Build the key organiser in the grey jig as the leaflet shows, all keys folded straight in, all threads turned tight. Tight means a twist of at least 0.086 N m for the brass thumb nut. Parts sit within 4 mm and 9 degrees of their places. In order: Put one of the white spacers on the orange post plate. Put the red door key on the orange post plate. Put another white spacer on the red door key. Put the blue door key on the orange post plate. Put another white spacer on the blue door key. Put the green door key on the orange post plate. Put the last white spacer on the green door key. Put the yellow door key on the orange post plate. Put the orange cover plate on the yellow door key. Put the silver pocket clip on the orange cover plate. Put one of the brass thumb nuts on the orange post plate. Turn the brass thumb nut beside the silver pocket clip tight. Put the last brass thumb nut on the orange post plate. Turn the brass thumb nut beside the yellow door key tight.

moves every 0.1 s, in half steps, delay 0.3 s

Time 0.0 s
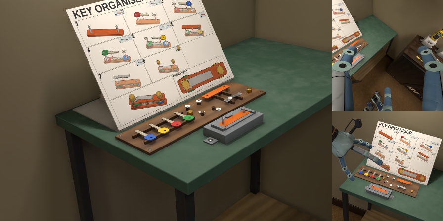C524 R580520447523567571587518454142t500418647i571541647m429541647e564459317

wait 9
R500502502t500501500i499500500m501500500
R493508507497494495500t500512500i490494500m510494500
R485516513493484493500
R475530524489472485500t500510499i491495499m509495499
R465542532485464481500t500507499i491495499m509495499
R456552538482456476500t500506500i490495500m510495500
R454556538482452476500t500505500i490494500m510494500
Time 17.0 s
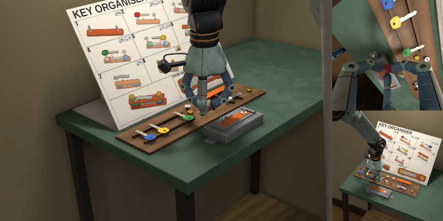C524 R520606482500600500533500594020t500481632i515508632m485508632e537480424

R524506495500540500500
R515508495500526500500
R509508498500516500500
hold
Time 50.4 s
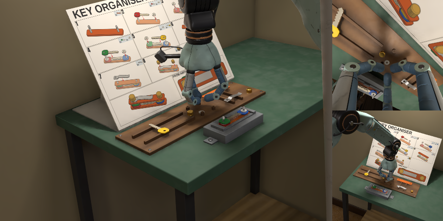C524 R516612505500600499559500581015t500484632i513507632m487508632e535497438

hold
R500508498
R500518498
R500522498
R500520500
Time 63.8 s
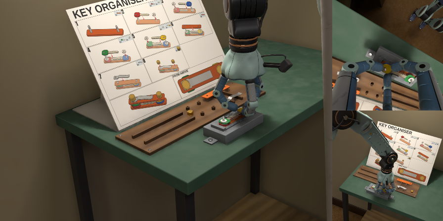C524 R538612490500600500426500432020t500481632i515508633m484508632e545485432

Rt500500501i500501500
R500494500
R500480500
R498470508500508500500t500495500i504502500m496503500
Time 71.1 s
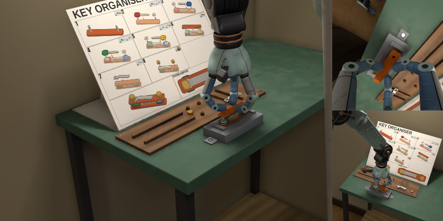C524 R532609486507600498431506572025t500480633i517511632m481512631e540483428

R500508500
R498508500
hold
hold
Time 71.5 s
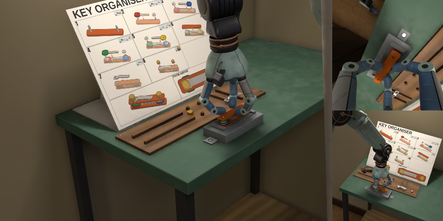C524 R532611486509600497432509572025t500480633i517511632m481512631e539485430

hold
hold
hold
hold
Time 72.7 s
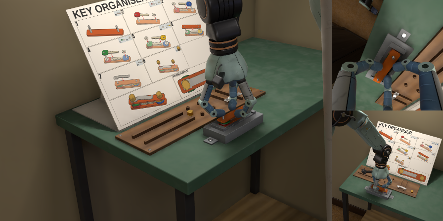C524 R531612486509600497431508572029t500478632i519511632m480512632e539485430

R502486500
R502474502500504500500t500506501i496497500m504498501
R500474512502518500500
R502480523502532500500t500505500i496497500m504497500
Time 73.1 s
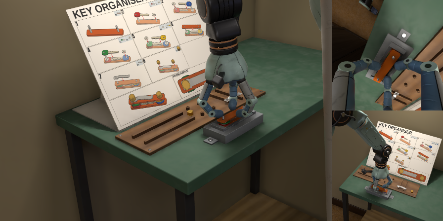C524 R531611486509600497431508572034t500475632i522513633m479513632e539485430

R504486533502548502500t500500499i499499499m501499499
R502492541504560503500t500501499i496498498m504498498
R501498545505566503500t500499500i499500500m501500500
R503500547505568503500t500501499i497499499m503498499
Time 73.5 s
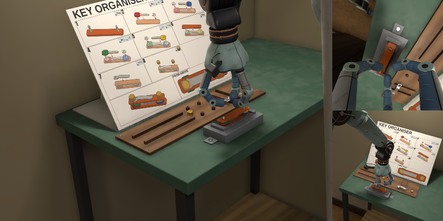C524 R532606490508600497449507586024t500481632i518510632m482510633e540484430

R503500547504570503500t500502499i497498499m503498499
R503500545504568503500t500501500i499499500m501499500
R503500545505568503500t500502500i498499499m502499499
R503502545505568503500t500500501i502501501m499501501
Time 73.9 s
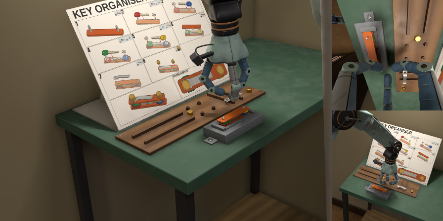C524 R532606500505600496498504600019t500481631i515509631m485509631e542490435

R502504543505564503500
R502510541505560503500
R502516533504548503500m499500501
R501520525504536503500i500500501
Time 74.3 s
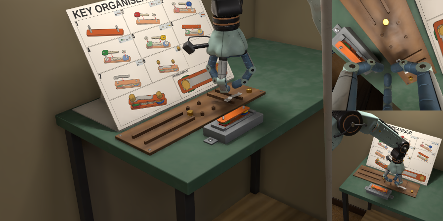C524 R533606509502600497541502591018t500483632i514508631m486508632e543494438

R501522515504522501500
R501518504502508500500
R500510500
hold
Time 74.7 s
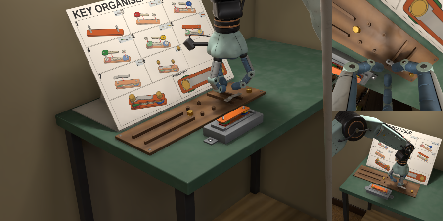C524 R533609516500600500569500573020t500482632i516509632m485509633e544500443

hold
R500502500500500500500
R500508500500504500500
R500516500500506500500
R500522500500504500500
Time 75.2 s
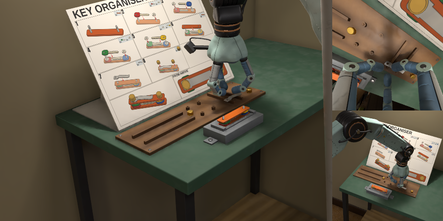C524 R533612516500600500570500572020t500482632i516509633m485509633e544501444

R500522500500502500500
R500518500
R500512500
hold
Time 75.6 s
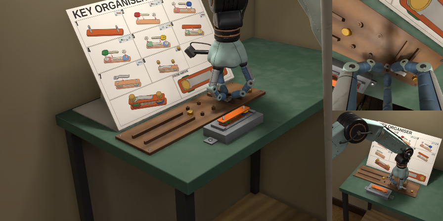C524 R533615516500600500572500569020t500482632i516509633m485509633e543503444

R500502500
Rt500505500i496498500m504498500
hold
Ri496498500m504498500
Rt500504500i496498500m504498500
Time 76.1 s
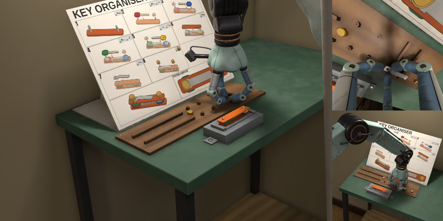C524 R533617516500600500572500569019t500482632i515509633m485509632e543504445

Rt500500499i499499499m501499499
Rt500502498i496498497m504498497
hold
hold
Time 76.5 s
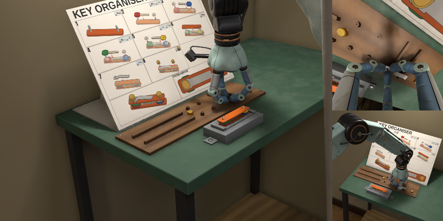C524 R533617516500600500572500569012t500487633i512507633m488507633e543504445

R500484500
R499466496
R496452479
R493450456
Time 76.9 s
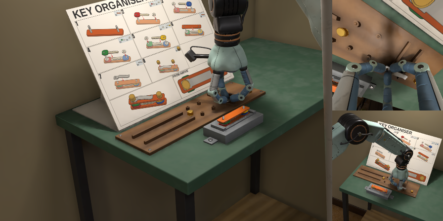C524 R533617516500600500572500569012t500486632i512507633m488507632e543504445

R488464428
R484484407500498500500
R482496398
R481500400
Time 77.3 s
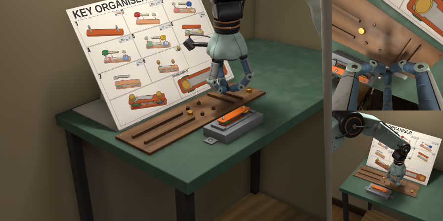C524 R531607507500600500572500569012t500486632i512507633m488507632e543492437

R485502413
R489504433498498500500
R492508458
R496512477
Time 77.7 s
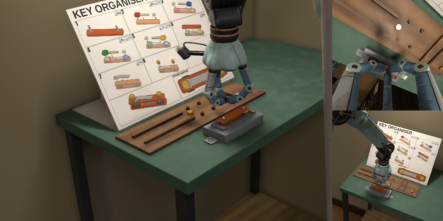C524 R528606486500600501571499570012t500486632i512507633m488507632e541481426

R498508491
hold
hold
hold
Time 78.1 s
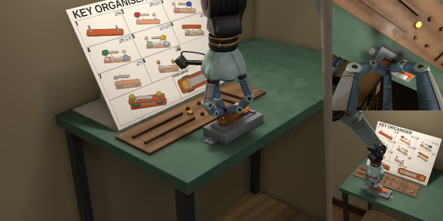C524 R527608480500600501571499571012t500486632i512507633m488507632e540479424

R500502500
R500506500500500498500
R500510500
R500510500
R500510500502502500500
R500510500
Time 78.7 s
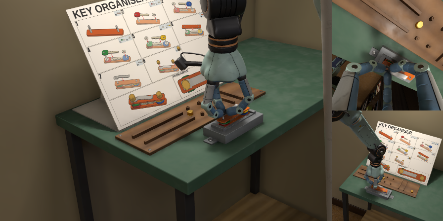C524 R527609479501600500571499571012t500486632i512507633m488507632e539480425

R500508500
hold
hold
hold
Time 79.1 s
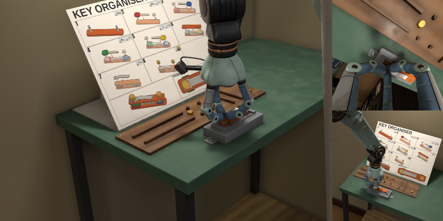C524 R527611479501600501571499570012t500486632i512507633m488507632e539481425

hold
hold
Rt500501499i498499499m502499499
Rt500500499i499500500m501500500
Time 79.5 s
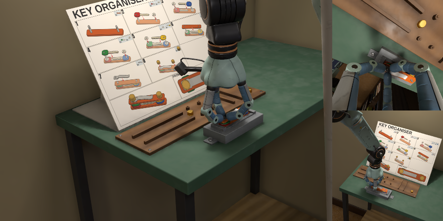C524 R527611480501600501571498570012t500486632i512507633m488507632e539481425

Rt500498500i502501500m498501500
Rt500497500i503502500m497502500
hold
Rt500498500
R500494500500498500500
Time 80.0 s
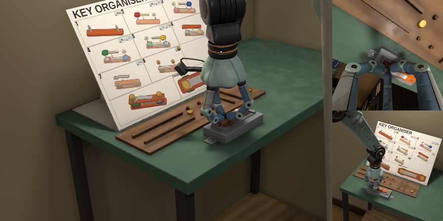C524 R527611480501600501571498570013t500485632i513507633m487507632e539481425

R500482500500496500500
R495476505500482498500t500496501i503502500m497502500
R491480513500462498500
R486486520500440500500t500497500
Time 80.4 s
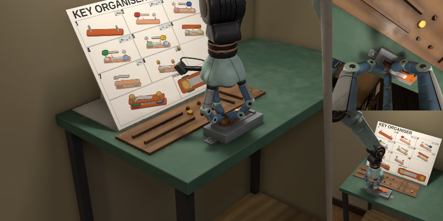C524 R527609480501600501570498571019t500483632i515509633m485509633e539480424

R480490527500420500500
R478494528500408498500
R480498531500406498500
R479498533500404500500
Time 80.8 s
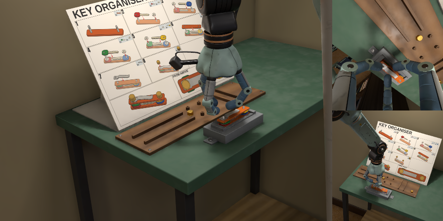C524 R524606483501600502542498591025t500479633i518510633m482510633e539479424

R477500532500402500500
R478500530500402498500
R478500530500404498500
R477500532500402500500
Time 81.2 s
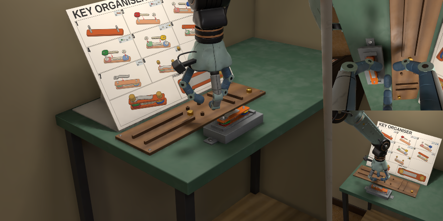C524 R519606490499600502464498593026t500479632i518511633m482511633e537484428

R477502532500402500500
R478506530500404500500
R480510527500410500500
R483516525502422500500
